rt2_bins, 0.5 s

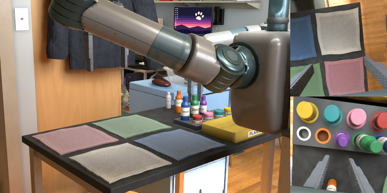R 602 -239 850, 0 0 -100, 3 100 0, 48. L 473 340 1074, 0 0 -100, 0 100 0, 128. Base. Camera -639 1108 1274, 75 -63 -22, -64 -77 1

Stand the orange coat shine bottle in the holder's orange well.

0 201 122 121 128 129 129 152 128 128 128 128 128 128 0 128 128 128
